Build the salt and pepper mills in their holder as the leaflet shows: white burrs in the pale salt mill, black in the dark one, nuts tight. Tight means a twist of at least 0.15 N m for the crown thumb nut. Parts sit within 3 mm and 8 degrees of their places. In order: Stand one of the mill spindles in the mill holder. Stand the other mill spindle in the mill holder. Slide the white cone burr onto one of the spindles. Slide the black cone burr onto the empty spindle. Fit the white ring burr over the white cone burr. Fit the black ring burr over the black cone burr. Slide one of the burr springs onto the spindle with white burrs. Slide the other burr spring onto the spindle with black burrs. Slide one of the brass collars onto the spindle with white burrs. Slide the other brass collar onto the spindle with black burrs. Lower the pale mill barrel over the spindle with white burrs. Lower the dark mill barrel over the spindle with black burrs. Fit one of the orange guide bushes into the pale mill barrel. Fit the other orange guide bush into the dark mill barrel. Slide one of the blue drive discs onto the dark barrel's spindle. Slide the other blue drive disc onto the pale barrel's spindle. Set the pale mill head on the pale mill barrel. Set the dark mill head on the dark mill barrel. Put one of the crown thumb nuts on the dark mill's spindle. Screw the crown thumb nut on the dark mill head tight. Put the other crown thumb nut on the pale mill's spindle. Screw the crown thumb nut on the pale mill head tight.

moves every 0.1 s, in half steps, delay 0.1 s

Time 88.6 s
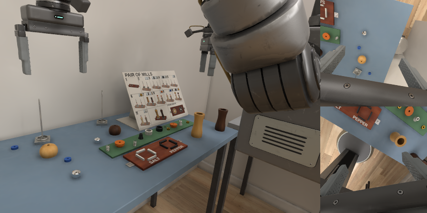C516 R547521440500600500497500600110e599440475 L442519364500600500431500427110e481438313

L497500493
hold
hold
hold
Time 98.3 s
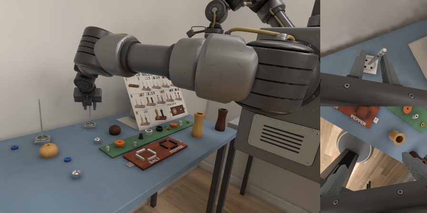C516 R547521440500600500498500600110e599441475 L421576470485577562597500524030e462507373

hold
L500498500500500500470
L500500500
hold
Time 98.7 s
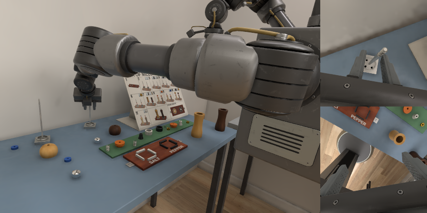C516 R547521440500600500498500600110e599441475 L421576470485577562597500524018e462507373

hold
hold
hold
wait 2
L501476498500502500500
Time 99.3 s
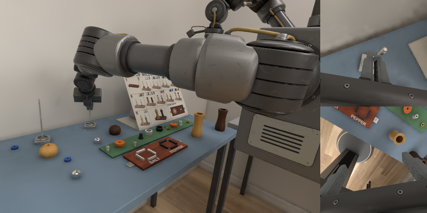C516 R547521440500600500498500600110e599441475 L421576470485577562597500524004e462507373

L507452497500506500500
L526432487500516500500
L554434471500526500500
L577442456500532500500
